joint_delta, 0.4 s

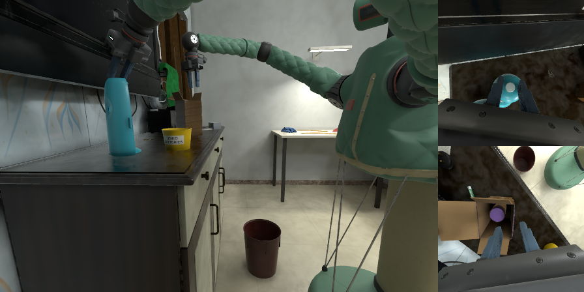R joints 132 37 -124 88 124 -88 -23, 821 -247 1214, -4 -1 -100, -89 46 3, 35. L joints 106 44 -92 92 82 -59 -152, 964 190 1191, 63 -28 -72, -41 -91 0, 28. Torso joints 605. Base. Camera 598 786 1077, 9 -98 -17, -100 -9 -2

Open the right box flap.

R490495516502486516682500 L495496495495504496496501 T498 B500500500
